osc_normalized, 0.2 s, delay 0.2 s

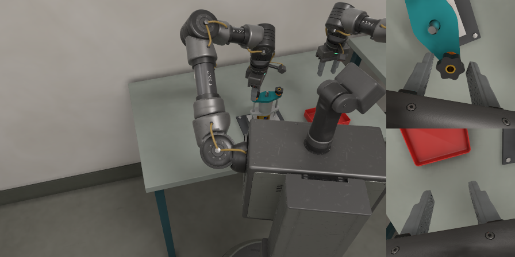R 609 -137 235, 0 0 -100, -36 93 0, 48. L 494 143 199, 0 0 -100, -96 28 0, 46. Base. Camera -578 223 1172, 66 11 -74, 12 -99 -4

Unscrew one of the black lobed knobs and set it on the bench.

[0.000, 0.000, 0.000, 0.000, 0.000, 0.000, 0.12, 0.004, 0.001, 0.002, 0.001, 0.005, -0.705, 0.17, 0.000, 0.000, 0.000]
